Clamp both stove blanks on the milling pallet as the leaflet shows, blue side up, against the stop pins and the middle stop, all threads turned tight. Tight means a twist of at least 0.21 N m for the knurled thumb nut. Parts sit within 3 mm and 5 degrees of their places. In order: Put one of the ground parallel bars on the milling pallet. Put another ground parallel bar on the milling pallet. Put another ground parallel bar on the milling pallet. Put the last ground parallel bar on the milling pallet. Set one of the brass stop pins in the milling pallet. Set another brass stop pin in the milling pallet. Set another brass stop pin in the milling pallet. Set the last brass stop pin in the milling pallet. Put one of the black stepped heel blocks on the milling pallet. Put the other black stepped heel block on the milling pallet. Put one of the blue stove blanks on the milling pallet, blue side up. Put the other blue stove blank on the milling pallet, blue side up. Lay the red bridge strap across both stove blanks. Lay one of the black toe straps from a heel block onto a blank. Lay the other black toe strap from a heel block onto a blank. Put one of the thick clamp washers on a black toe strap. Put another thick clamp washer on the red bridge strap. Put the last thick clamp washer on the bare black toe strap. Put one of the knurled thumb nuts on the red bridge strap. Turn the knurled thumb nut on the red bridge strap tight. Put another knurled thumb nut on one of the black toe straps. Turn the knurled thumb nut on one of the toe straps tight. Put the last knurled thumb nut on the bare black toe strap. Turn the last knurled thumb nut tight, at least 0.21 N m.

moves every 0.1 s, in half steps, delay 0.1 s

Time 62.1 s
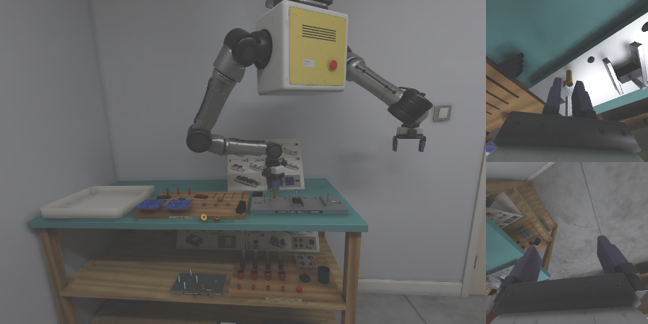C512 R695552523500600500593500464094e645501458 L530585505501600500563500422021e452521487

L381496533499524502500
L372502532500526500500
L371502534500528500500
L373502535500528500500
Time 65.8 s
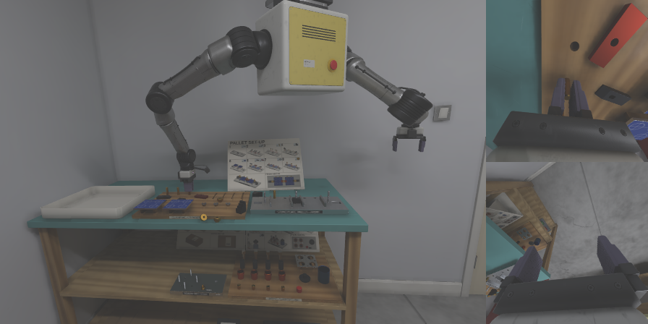C512 R694552523500600500593500464094e645501457 L425594534499600500490500400011e417480489

hold
L500480500
L506458499
L532442492498504499500e480472465
L564444483498508499500e483478464
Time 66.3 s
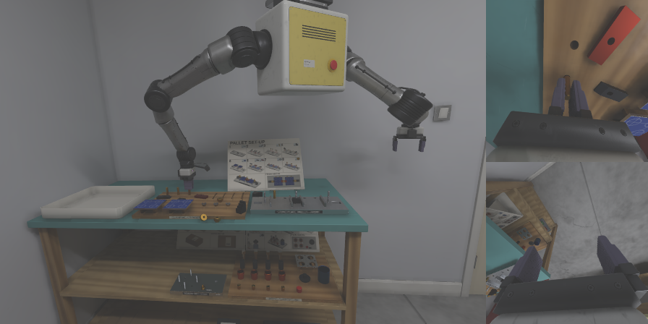C512 R694552523500600500593500464094e645501457 L425590534499600500490500401011e416478487

L600462473500512500500e491490477
L621480470501516498500
L634492465499516497500
L633492467498516499500
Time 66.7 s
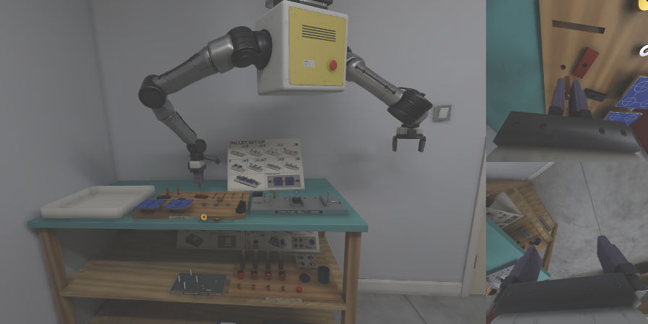C512 R694552523500600500593500464094e645501457 L443582529499600500482500402011e414476482

L633492467500516500500
L632492468500516500500
L633492467499516497500
L630490467499516497500e540550544
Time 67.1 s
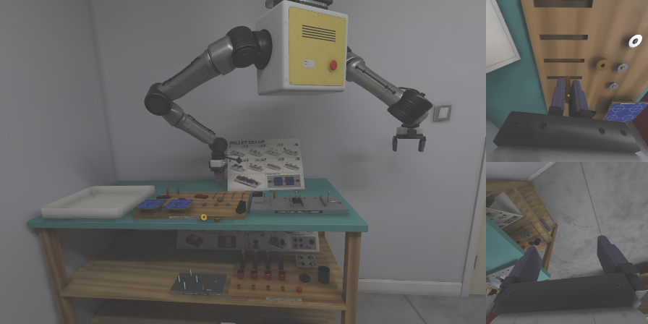C512 R694552523500600500593500464094e645501457 L471580522499600500471500404011e418483486

L633490467500518500500
L630492467500518500500
L633492467500516500500
L632490466498516499500
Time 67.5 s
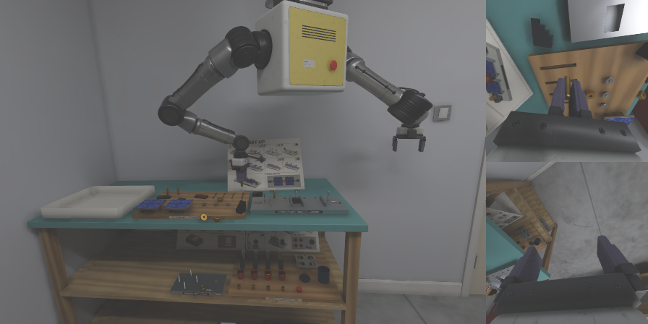C512 R694552523500600500593500464094e645501457 L498578516500600500460500409011e428495495

L633490467498516499500
L630492467501516498500
L628496468501516498500
L615506472500516500500
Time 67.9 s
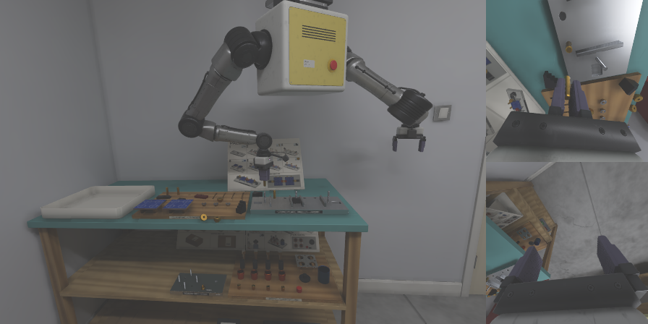C512 R694552523500600500593500464094e645501457 L525576508500600500449500414011e446509504

L585530480500512500500
L555552486e560530504
L523556491
L507546497
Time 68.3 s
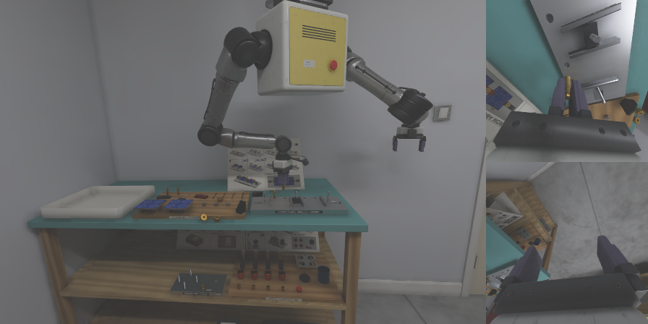C512 R695552523500600500593500464094e645501457 L543582504500600500443500418011e463518508

L500528500
hold
hold
L497498501500502500500
